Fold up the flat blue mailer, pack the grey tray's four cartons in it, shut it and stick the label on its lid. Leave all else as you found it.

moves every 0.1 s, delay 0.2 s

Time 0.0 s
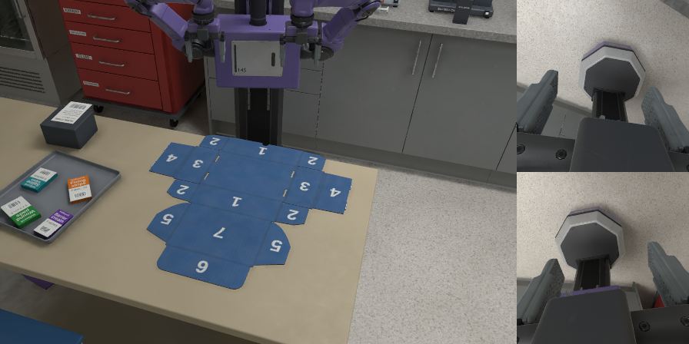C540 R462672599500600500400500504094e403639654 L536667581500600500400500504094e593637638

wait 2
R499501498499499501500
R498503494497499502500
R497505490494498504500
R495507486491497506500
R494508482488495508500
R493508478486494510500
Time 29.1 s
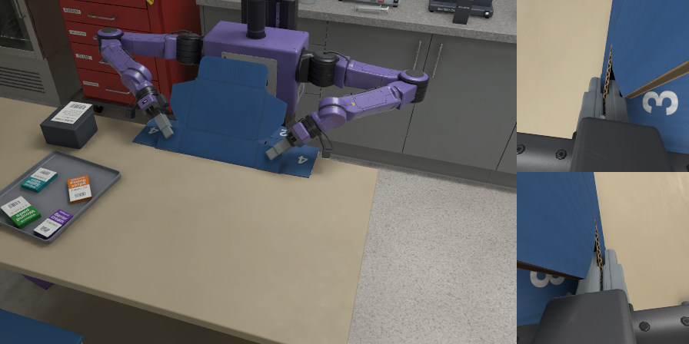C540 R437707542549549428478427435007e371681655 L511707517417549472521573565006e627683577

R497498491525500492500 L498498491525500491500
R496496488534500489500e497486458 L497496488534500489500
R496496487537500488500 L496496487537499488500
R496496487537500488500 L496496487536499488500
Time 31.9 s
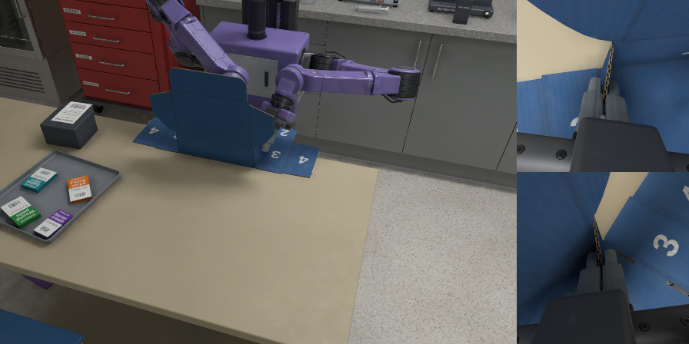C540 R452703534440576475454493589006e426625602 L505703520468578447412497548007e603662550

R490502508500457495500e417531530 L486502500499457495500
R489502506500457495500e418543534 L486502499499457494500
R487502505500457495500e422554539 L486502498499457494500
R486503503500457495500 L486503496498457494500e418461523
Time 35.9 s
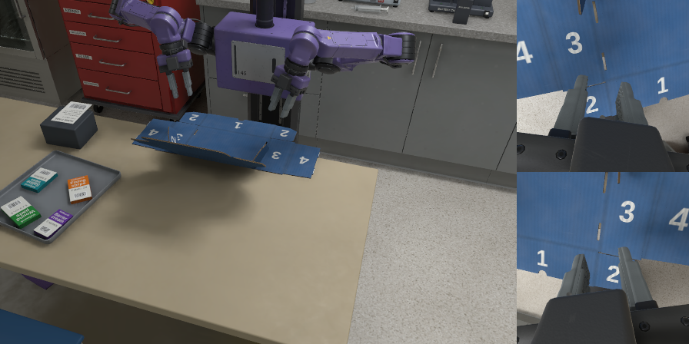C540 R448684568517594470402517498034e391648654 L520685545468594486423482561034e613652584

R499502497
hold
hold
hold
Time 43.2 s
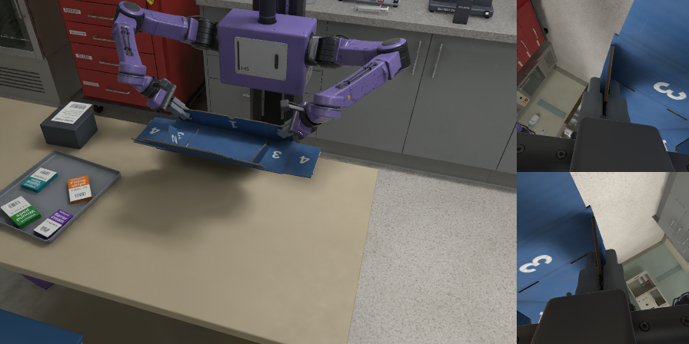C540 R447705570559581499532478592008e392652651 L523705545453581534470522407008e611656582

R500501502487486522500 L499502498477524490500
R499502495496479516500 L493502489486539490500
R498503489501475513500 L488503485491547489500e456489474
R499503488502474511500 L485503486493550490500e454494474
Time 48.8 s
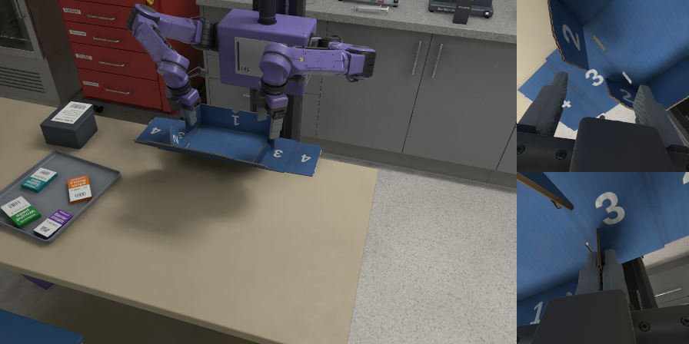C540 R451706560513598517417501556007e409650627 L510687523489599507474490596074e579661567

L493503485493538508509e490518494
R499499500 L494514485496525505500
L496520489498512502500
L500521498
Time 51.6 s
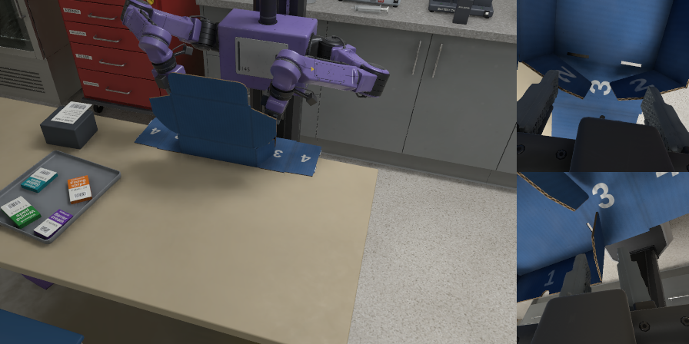C540 R440689566537592490426536557032e395651645 L512695531481598506531500595093e590672567

R469504534471508470504
R470513527470507469500
R469522520470507469500
R469527516470508470500
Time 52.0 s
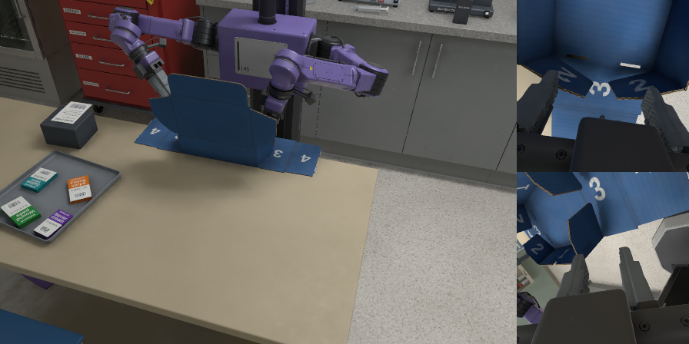C540 R429691578565562455453578541036e381674679 L512695531481598506531500595093e590672567

R469527514471508470500
R468528514471508470500
R470525512474508474500
R480516507483506484500
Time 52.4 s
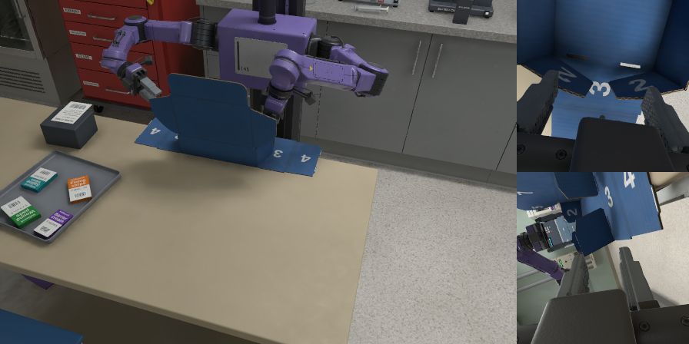C540 R418701583574514434490599510036e386689701 L512695531481598506531500595093e590672567

hold
hold
hold
hold
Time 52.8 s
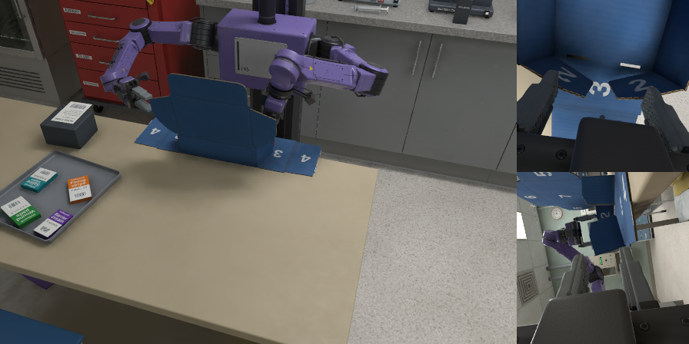C540 R414704584572500430500600500036e388693705 L512695531481598506531500595093e590672567

hold
R501518496500499500500
R504533492500498500500
R512534484
R520521478
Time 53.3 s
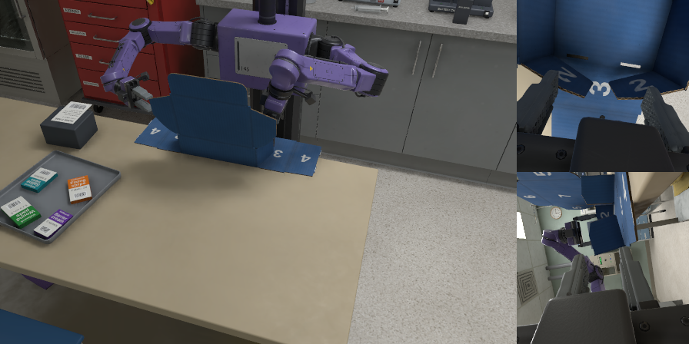C540 R415709583573500431500600500036e386692702 L512695531481598506531500595093e590672567

R524509476
R523504479
R515501487
R507500494
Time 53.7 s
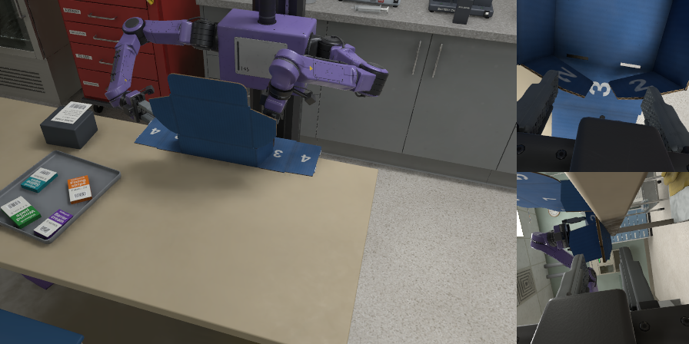C540 R422714576573500432500600500036e383687692 L512695531481598506531500595093e590672567

hold
hold
R500500500500500500464
hold
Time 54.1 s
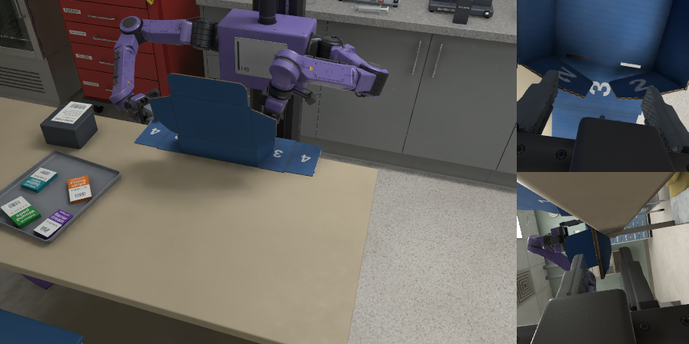C540 R424714574573500432500600500036e382686690 L512695531481598506531500595093e590672567

hold
hold
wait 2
R503488499504499512500
R505475499508499525500
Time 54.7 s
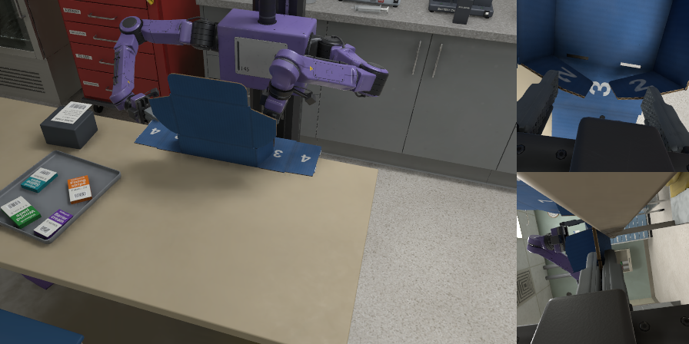C540 R424714574573500432500600500006e382686691 L512695531481598506531500595093e590672567

R508464497510499535500
R510463496511500537500
R513465494511500537500
R516466493511501537500
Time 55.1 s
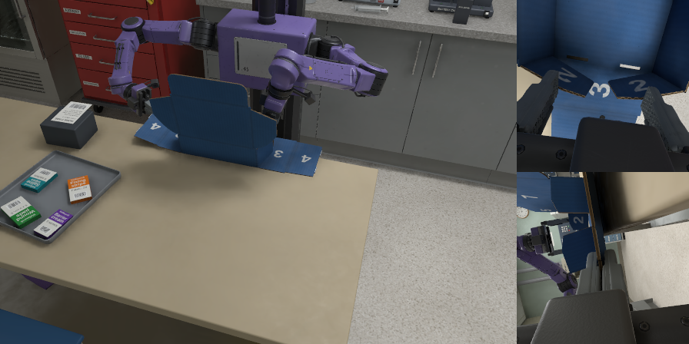C540 R426706574570527434471595509006e383686693 L512694531481598506531500595093e590672567

R520468492510501537500
R523469491510501538500
R527473491510500538500e506445449
R529476490510500538500e516437445
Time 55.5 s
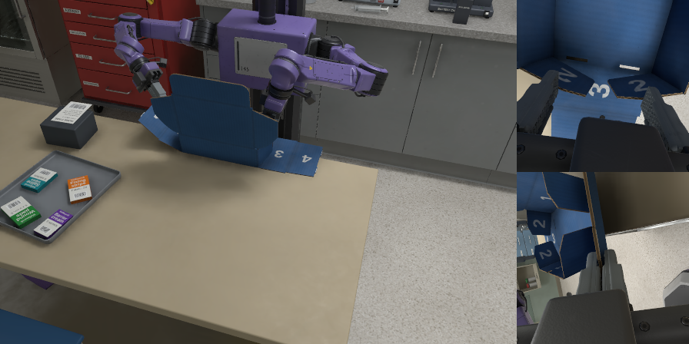C540 R431694572548564440432570521006e381673681 L512694531481598506531500595093e590672567

R532481490510500537500
R532484489511501537500
R533487490511501537500
R533490490510500537500e563439450
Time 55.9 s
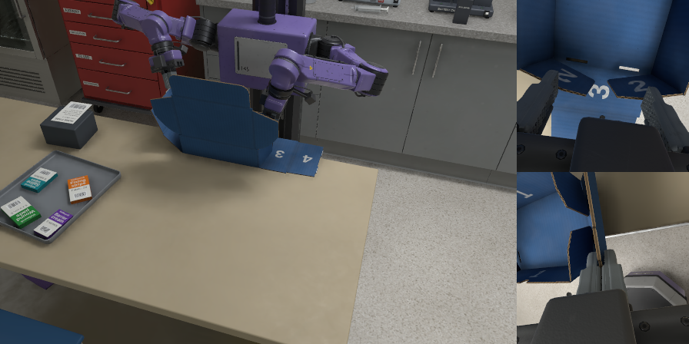C540 R441686569513586451408529527006e390649662 L512694531481598506531500595093e590672567

R528494491509500532500e560455459 L501504500
R522499493507499525500 L500506500500500500494
R517502494506500520500 L500507501500499500500
R515503495506499518500 L499507501500499500493
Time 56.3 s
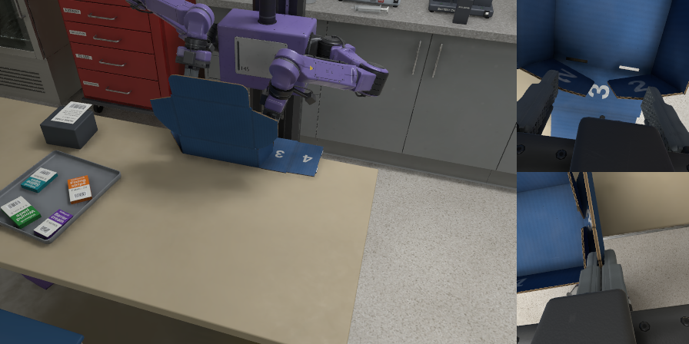C540 R452682566474589462406484529006e411631646 L512694531481598506531500595093e590672567

R515504495506500518500 L499509502501499500500
R515503494506500517500 L500509501501499500493
R511503495504500512500
hold
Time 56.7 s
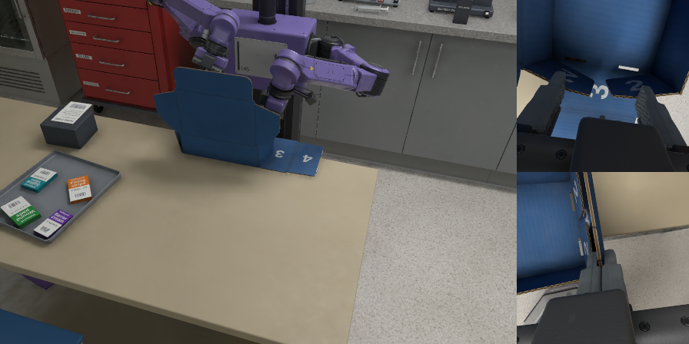C540 R458683564453583468412461527006e427625639 L512695531480598506530500595071e591672567

hold
hold
hold
hold
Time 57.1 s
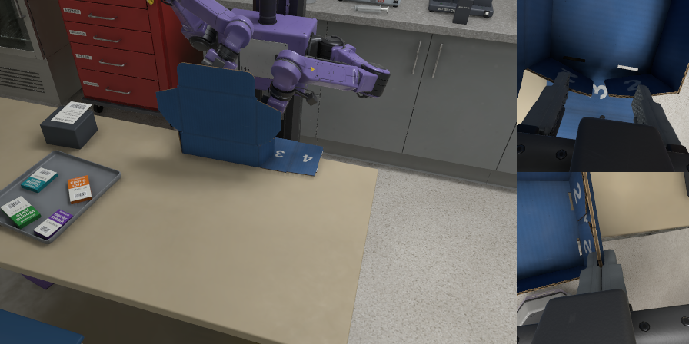C540 R460683563447579470416453526006e431624638 L512696531480598506529500596071e591672567

R486503502497500486500e462511511
R474503506492500472500e428524527
R463504509489500461500e406539541
R460506510489500458500e410552549
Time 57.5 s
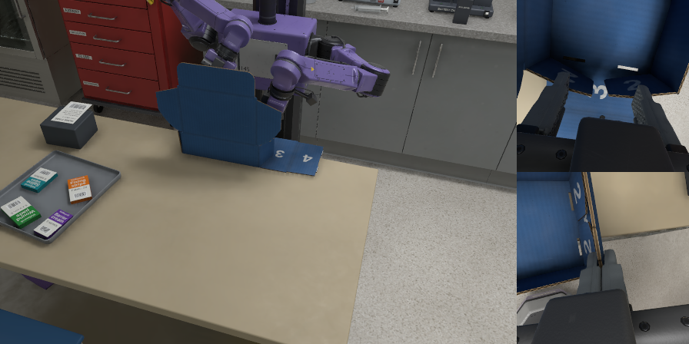C540 R459683564453582468412460527006e421627641 L513696531480598506529500596071e591672567

R462510510489500458500e420563553
R465513509489500458500e433572557
R466517509488500459500e448576560
R466520510489500459513e463578561
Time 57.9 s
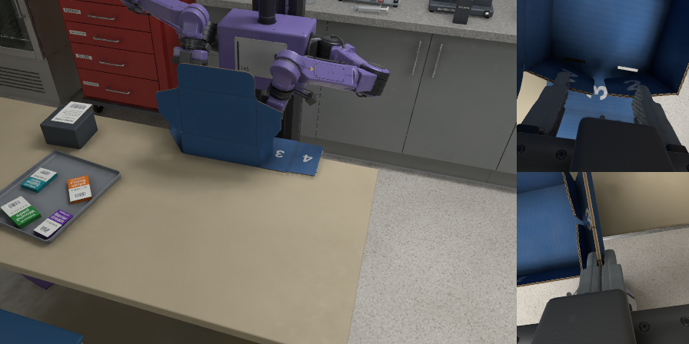C540 R444684568503588453406518528002e391647660 L512696532480598506529500596071e591672567

R466512515491500464500
R464502522492500470517
R462499526492501476500
R462507523492502479500
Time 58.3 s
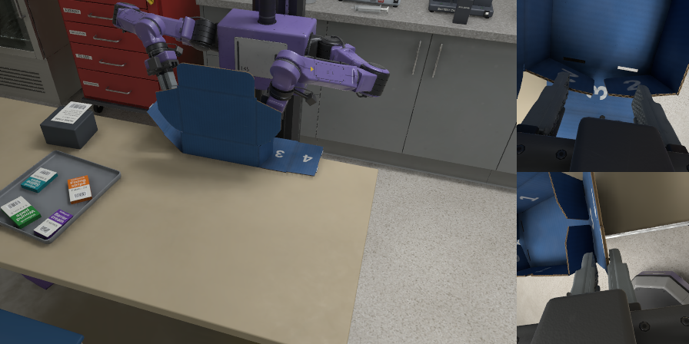C540 R431689574540571442424561522027e381672681 L512696531480598506529500596071e591672567

R471522507492504478500
R482532488491504478503
R489531467493504482500
R490522452495503488509
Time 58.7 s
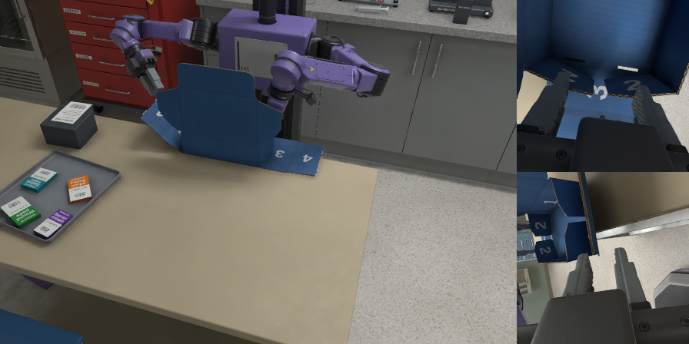C540 R421694578555550434445582517030e384686695 L512696531480598506529500596071e591672567

R488512442
R487507442499501498511
R491503459
hold
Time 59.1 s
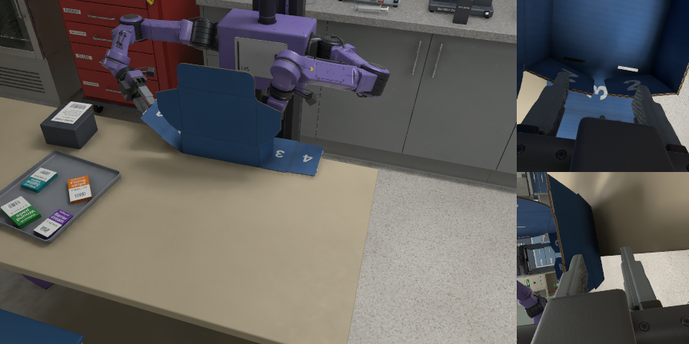C540 R417700562559541430455588514050e381678682 L512696531480598506529500596071e591672567

R500499494
hold
hold
R500500499
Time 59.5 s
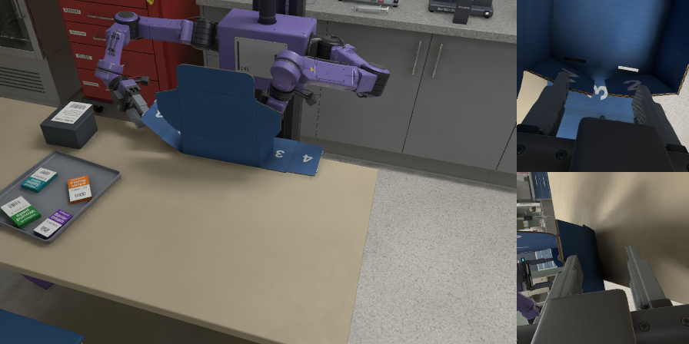C540 R415701555558541430455588514050e381675677 L512696531480598506529500596071e591672567

hold
R501499499
R507493493500500501500
R515485486501500503508
R521480481501499504500
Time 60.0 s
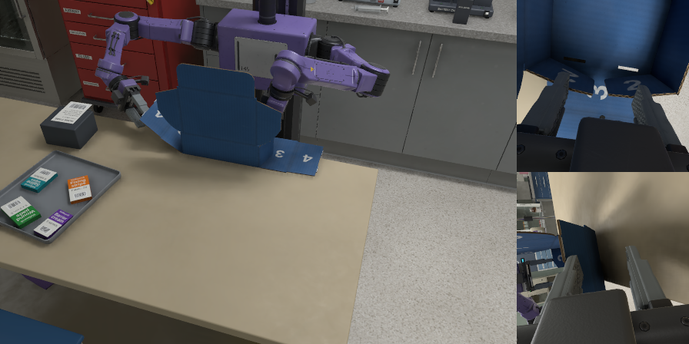C540 R416700554558541430455588514050e381675677 L512696531480598506529500596071e591672567

R523479480501499504511
R525480482501500503500
R526482484501501503504
R530485486
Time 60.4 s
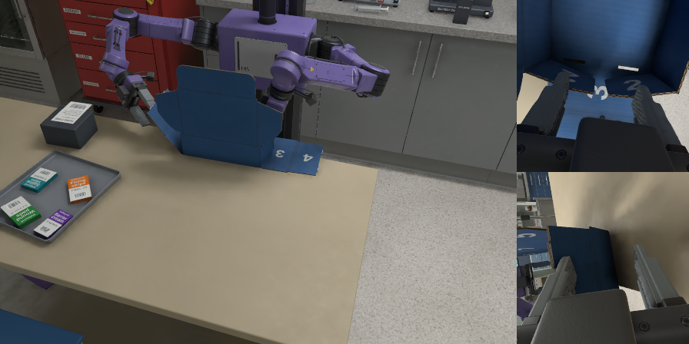C540 R425692547557545431450585515069e382668669 L512696531480598506529500596071e591672567

R532488488
R534492489
R535496489500500499506
R536501489499499498500e506493482
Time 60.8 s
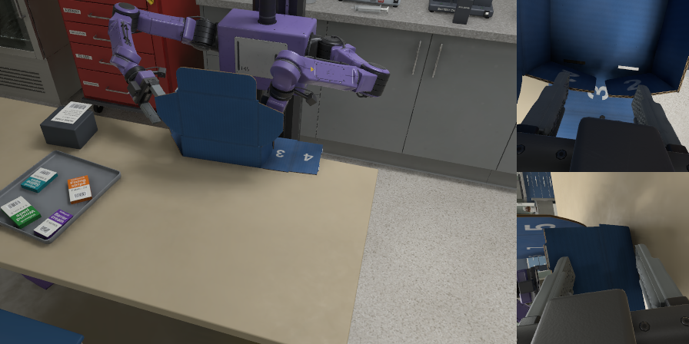C540 R435688543556546431449585516069e385661663 L512696531480598506529500596071e591672567

R535505489499499497503
R531511490500500499500
R526514492501500504506
R520513494504500513500
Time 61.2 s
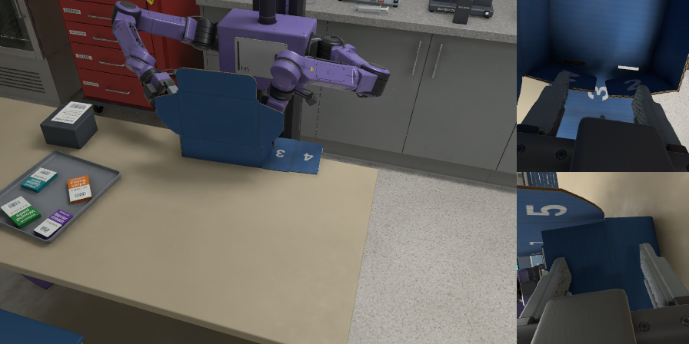C540 R447689540557544431451586515078e387658656 L512696531480598506529500596071e591672567

R515510495506499521500
R511507496508500527500
R509508496509500529500
R507508497509501529500e548456483
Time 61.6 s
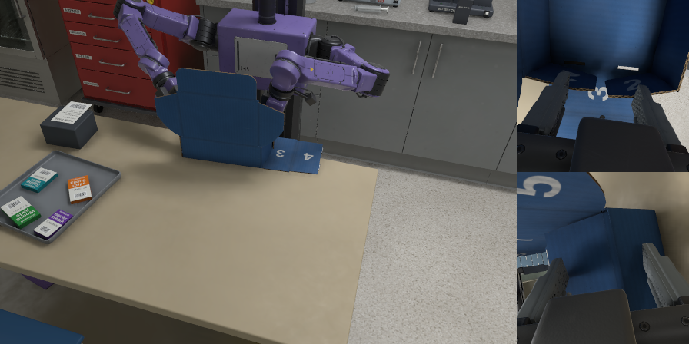C540 R453693538547559434434573519084e396645650 L512696531480598506529500596071e591672567

R505510497509500529500
R503513498508500529500
R501515498508500529495
R499519499509501529500
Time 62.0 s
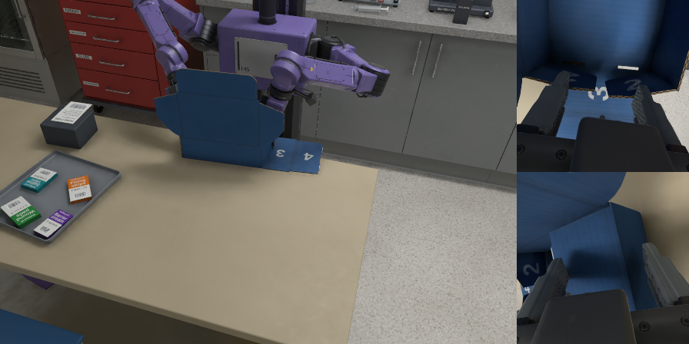C540 R456696537519580442412539526082e413631644 L512696531480598506529500596071e591673567

R495522500509501528486
R490524502507500523500e536493485
R486525504505500517473e522498488
R486522505506500509500
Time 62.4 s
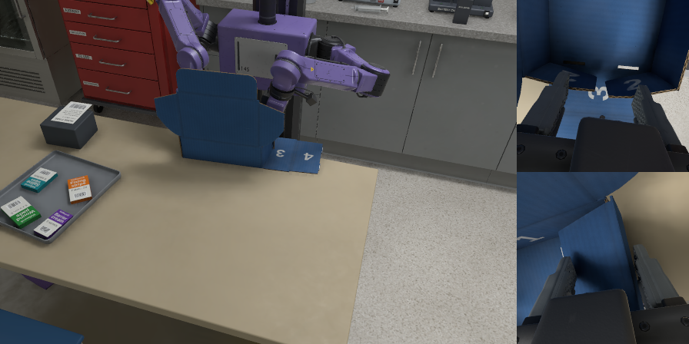C540 R454704538492586450404507528052e430625638 L512696531480598506529500596071e591673567

R490517505507500503491
R491511504508500499500
R491510504509500499490
R492509503507500499490
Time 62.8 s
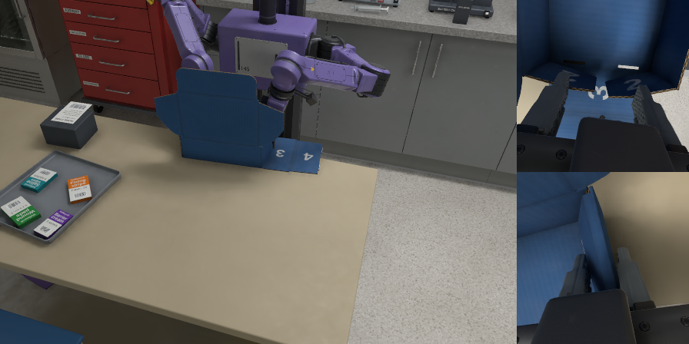C540 R451708539489589457404502529030e431626635 L513696532480598505529501596071e591672567

R493508501505500501490
R495504500503500503490
R496500500502500503490
R496499499502501503490
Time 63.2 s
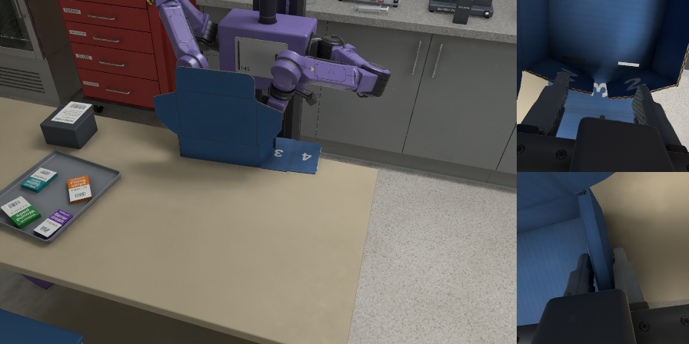C540 R450708540491591459404503528022e428627635 L512696532480598505529501596071e591673567

R498499499502501503490
R499500499502501503491
R499501499502501502491
R499502499502502501492
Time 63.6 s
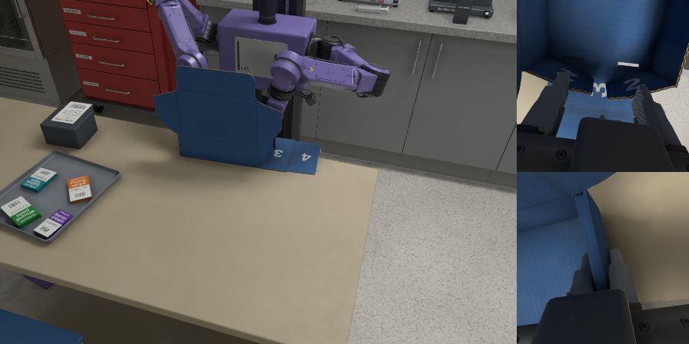C540 R449707540490591460404501527016e428627635 L512696532480598505529501596071e591673567

hold
R500502499502502501510
R500502499502502501506
hold
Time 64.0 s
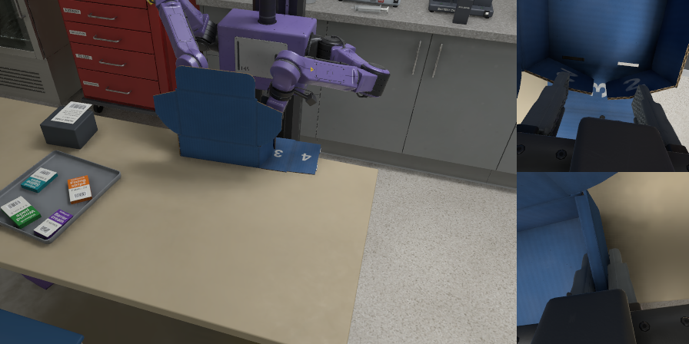C540 R449708540489591460404501527026e428627635 L512696532480598506529501596071e591673567

R499500499500501500497
hold
R499501499
R499502499
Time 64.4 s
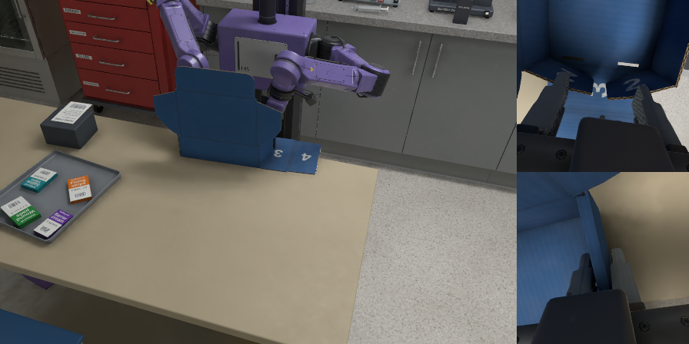C540 R450708540489591461404500528020e429627635 L512696532480598505529501596071e591673567

R500506499
R500511499
hold
R499509499501501501490
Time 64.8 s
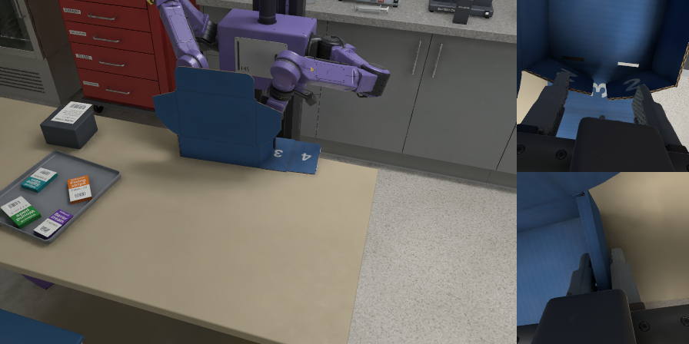C540 R450708540489591460404501528021e429627635 L512696532480598505529501596071e591673567

R499506499501501501490
R500506499501501501492
R500506499501501501492
R500506499501501501492
hold
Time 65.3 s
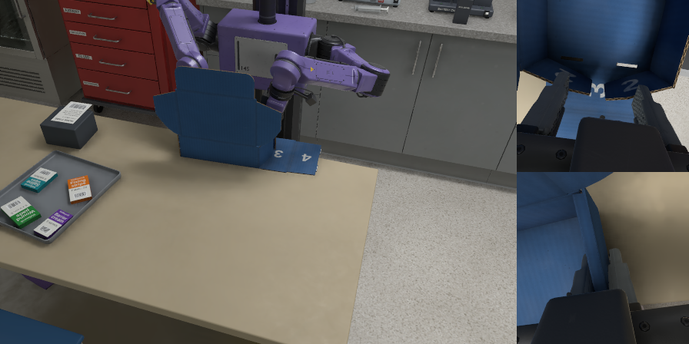C540 R449709540489591460404501528016e429627635 L512696532480598505529501596071e591673567

hold
R500505498501502501493
R500505498501502500493
R500502498501502500493
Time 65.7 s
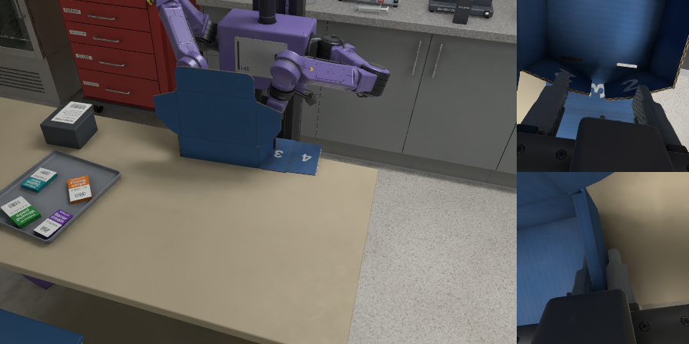C540 R449709540489591460404500527013e429627635 L512696532480598506529501596071e591673567

R500498498
hold
hold
R501500499
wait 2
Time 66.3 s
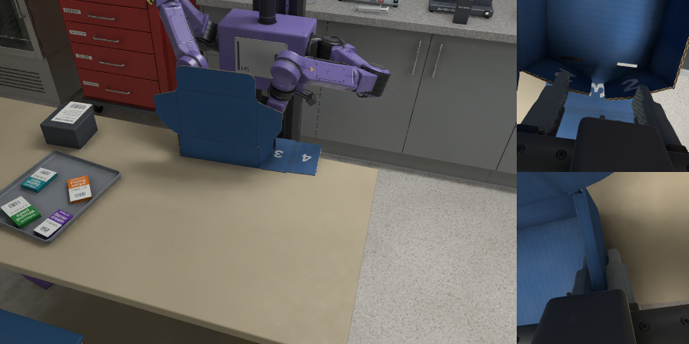C540 R449709540489591460404500527013e429627635 L512696532480598506529500596071e591673567

hold
R500500498501502500507
hold
R500503498
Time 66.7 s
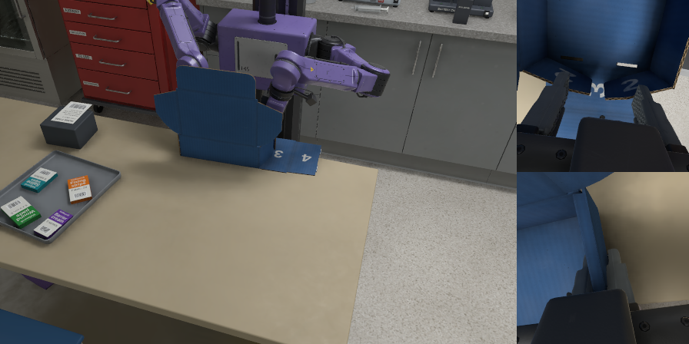C540 R449709540489591461404500527014e429627635 L512696532480598506529500596071e591673567

R501508499
R500512499
R501514499
R501518499
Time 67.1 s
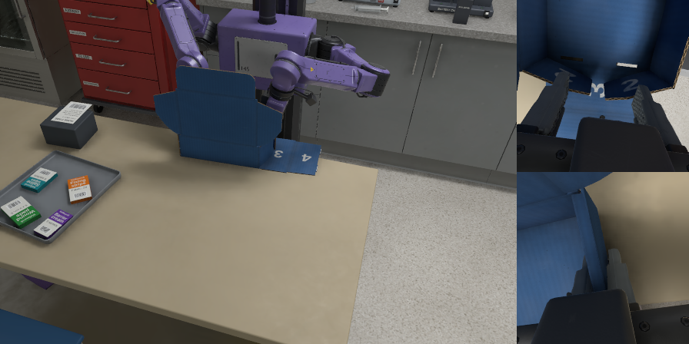C540 R449709540489591461404500527014e429627634 L512696532480598505529501596071e591673567

R501521499e502505493
R500519499
R500517499
hold
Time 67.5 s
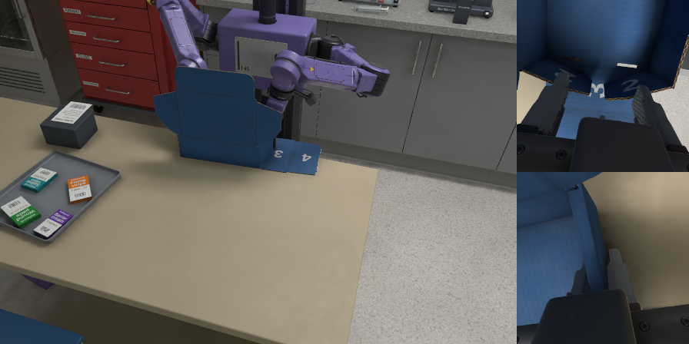C540 R449712540489592461404500527015e428628633 L512696532480598505529501596072e591673567

hold
hold
R500505498
R501494499499502501530 L500503499501499500500
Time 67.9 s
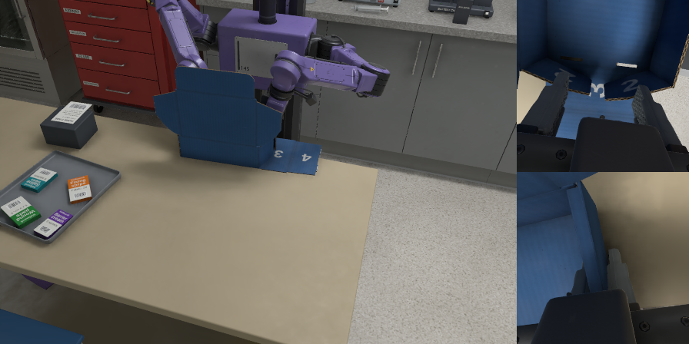C540 R449712541490592462404500527014e428629633 L512696532480598505529501596071e591673567

R502478505 L506490502503492503500
R505461512498501501500 L514477506505484506497e520495508
R507450519 L525478512507473511500
R510450521499500500500e498485527 L532489518509465515493
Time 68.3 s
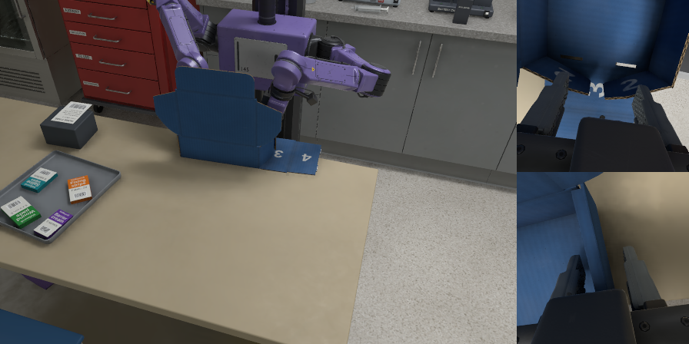C540 R450706542489592462404500528044e429626637 L514693532477597507521498598068e594672568

R520459514501500498500e503491515 L537503518511460517500
R533469504503499497510e510496501 L538507516512459517493
R545479494504499495500e519500487 L538508516512459517500
R551486490504498494523e523503479 L539507516512459517493
